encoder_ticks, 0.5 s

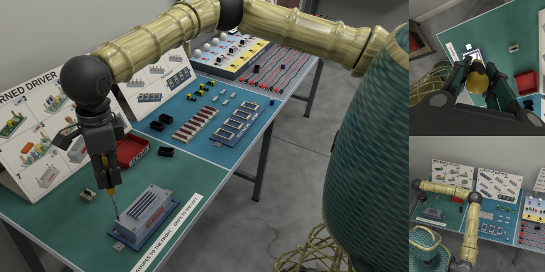R joints 98 -1 88 89 -81 -88 -141, 617 311 215, -1 1 -100, 78 -62 -1, 31. Torso joints 635. Base. Camera 197 647 726, 37 -69 -62, -87 -49 3
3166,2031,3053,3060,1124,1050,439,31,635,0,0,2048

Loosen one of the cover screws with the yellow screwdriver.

3188,2029,3035,3061,1141,1065,921,25,637,0,0,2048
